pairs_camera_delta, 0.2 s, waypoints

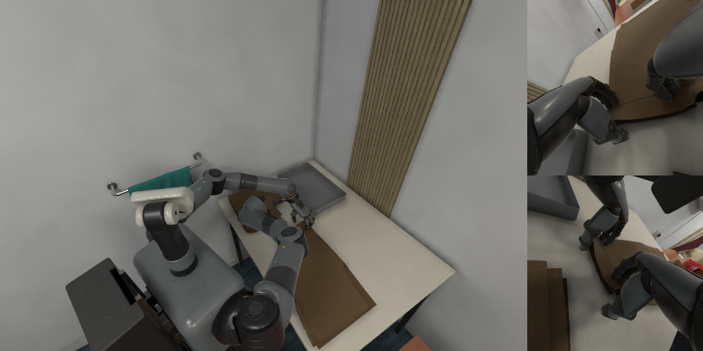R 78 286 1217, 9 77 64, 94 15 -30, 54, tips 17 11 124, 27 82 125, 6 82 124, -16 82 121. L 188 243 1256, 7 77 64, -79 -35 51, 55, tips 17 -11 124, 27 -82 125, 6 -82 124, -16 -82 121. Base. Camera 1034, -8 -76 -64

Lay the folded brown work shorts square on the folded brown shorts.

R: position x=+0 y=+0 z=+0 rotation rx=-0.1 ry=+0.0 rz=+0.1 thumb thumb_x=+0 thumb_y=+0 thumb_z=+0 index index_x=+0 index_y=+1 index_z=+1 middle middle_x=+0 middle_y=+0 middle_z=-1 ring ring_x=+0 ring_y=+0 ring_z=+0 | L: position x=+0 y=+0 z=+0 rotation rx=-0.1 ry=+0.0 rz=+0.0 thumb thumb_x=+0 thumb_y=+0 thumb_z=+0 index index_x=+0 index_y=-1 index_z=+1 middle middle_x=+0 middle_y=+0 middle_z=+0 ring ring_x=+0 ring_y=+0 ring_z=+0 | base forward=+0 left=+0 turn_left=+0.0
